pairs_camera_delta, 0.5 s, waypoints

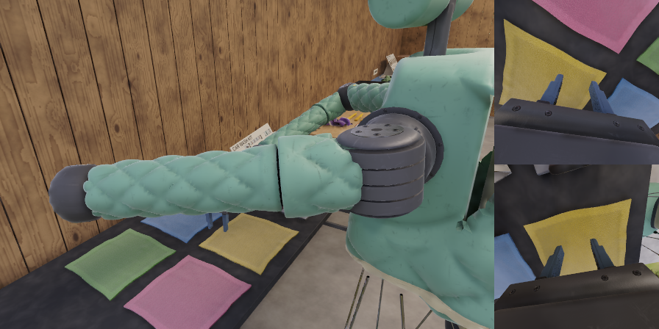R 56 161 1310, 5 92 39, 81 19 -56, 51. L -104 222 1179, 5 92 39, -93 -10 36, 50. Base. Camera 774, -5 -92 -39

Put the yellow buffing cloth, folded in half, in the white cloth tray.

R: position x=+2 y=+50 z=+23 rotation rx=+0.3 ry=-0.1 rz=+0.3 | L: position x=+52 y=+43 z=+15 rotation rx=+1.0 ry=+13.2 rz=+5.2
